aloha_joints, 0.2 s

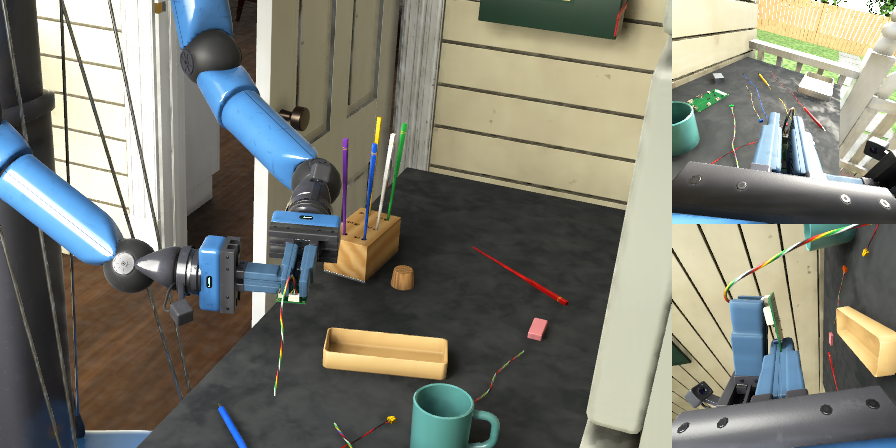R joints -1 -15 79 144 -32 122, 503 -136 156, 94 33 0, 1 0 -100, 0. L joints -27 14 62 87 -42 82, 530 -177 180, 33 -92 -22, -94 -34 0, 13. Torso joints 845. Base. Camera 1034 -1180 799, -37 82 -43, 90 43 5
[-0.465, 0.241, 1.077, 1.512, -0.736, 1.439, 0.13, -0.024, -0.257, 1.371, 2.507, -0.552, 2.126, 0.00, 0.845, 0.000, 0.000, 0.000]

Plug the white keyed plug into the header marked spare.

[-0.466, 0.241, 1.082, 1.491, -0.732, 1.453, 0.03, -0.024, -0.256, 1.370, 2.505, -0.550, 2.133, 0.00, 0.845, 0.000, 0.000, 0.000]
